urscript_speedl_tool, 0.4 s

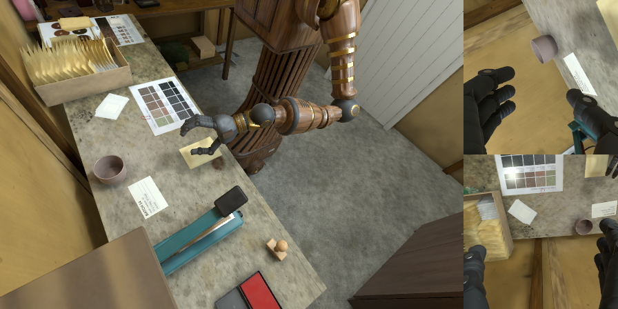R -259 212 607, 0 100 0, 53 0 -85, 126, tips 0 -75 145, 23 74 147, 0 74 147, -23 74 147. L -45 553 416, -91 33 -26, 41 82 -39, 60, tips 0 40 145, 23 -38 146, 0 -38 146, -23 -38 146. Camera 687, 12 82 56, 99 -15 0

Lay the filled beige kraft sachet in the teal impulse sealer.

speedl(in_tool([0.000, 0.000, 0.000, 0.00, 0.00, 0.00]), a=5) # right
rq_move(0) # right
set_thumb([0.000, 0.000, 0.000]) # right
set_index([0.000, 0.000, 0.000]) # right
set_middle([0.000, 0.000, 0.000]) # right
set_ring([0.000, 0.000, 0.000]) # right
speedl(in_tool([0.022, 0.044, 0.037, -0.51, 0.07, -0.40]), a=5) # left
rq_move(135) # left
set_thumb([0.000, 0.000, 0.000]) # left
set_index([0.000, 0.000, 0.000]) # left
set_middle([0.000, 0.000, 0.000]) # left
set_ring([0.000, 0.000, 0.000]) # left
